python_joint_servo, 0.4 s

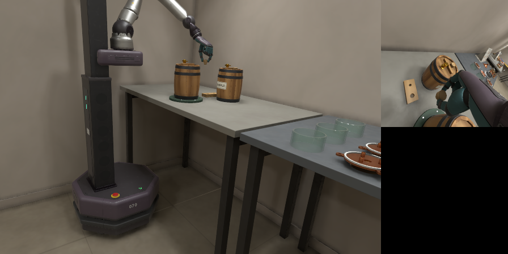R joints -21 32 -52 114 19 14 17, 490 -219 1031, -1 -1 -100, 60 -80 0, 10, tips 17 29 124, 17 64 125, 7 45 62, -10 43 56, -22 42 51. Torso joints 748. Base. Camera -486 -1409 1073, 57 76 -29, 81 -58 6
arm.servo_j([-0.371, 0.554, -0.913, 1.984, 0.329, 0.242, 0.293])
arm.gripper.move(0.010)
arm.move_thumb(0.017, 0.029, 0.124)
arm.move_index(0.017, 0.064, 0.125)
arm.move_middle(0.007, 0.045, 0.062)
arm.move_ring(-0.010, 0.043, 0.056)
arm.move_little(-0.022, 0.042, 0.051)
torso.move(0.748)
base.move(0.000, 0.000, 0.000)

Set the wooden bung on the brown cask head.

arm.servo_j([0.240, 0.238, -0.392, 2.097, 0.588, 0.188, -0.586])
arm.gripper.move(0.000)
arm.move_thumb(0.020, 0.056, 0.114)
arm.move_index(0.020, 0.037, 0.114)
arm.move_middle(0.007, 0.045, 0.063)
arm.move_little(-0.022, 0.041, 0.051)
